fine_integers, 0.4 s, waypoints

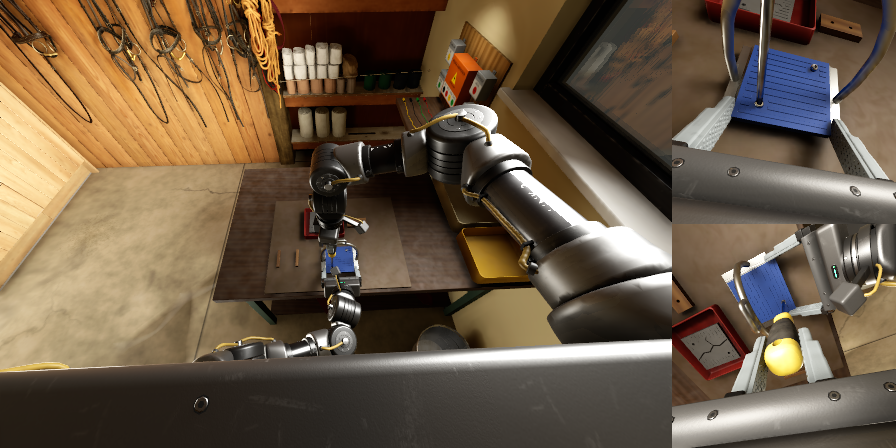R 472 -5 207, 0 0 -100, -98 19 0, 32. L 458 -33 34, 82 0 -57, 1 -100 1, 101. Base. Head -2 55. Camera 121 -3 820, 57 -2 -82, -4 -100 0
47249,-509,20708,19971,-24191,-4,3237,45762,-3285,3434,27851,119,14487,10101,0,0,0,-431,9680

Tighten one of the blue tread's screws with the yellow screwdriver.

47275,-567,20787,8523,-30184,-25,46,45778,-3306,3373,27829,111,14538,9145,1,-1,-1,-438,9675
